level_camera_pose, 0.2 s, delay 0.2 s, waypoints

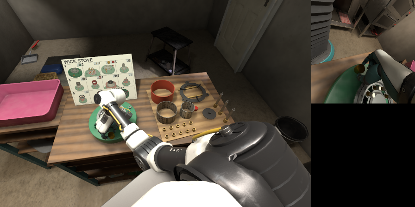R -239 691 342, 0 100 2, -65 2 -76, 20, tips 16 23 124, 15 71 125, 7 45 70, -10 42 62, -21 41 56. Base. Head -39 52. Camera 775, 0 79 62, 100 0 0
R440673335500600502435502424020t500500500i500500500m500500500r500500500l500500500 B500500500 E500500

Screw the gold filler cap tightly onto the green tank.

R440673335500600502435502424006t481510499i517491499m500500499
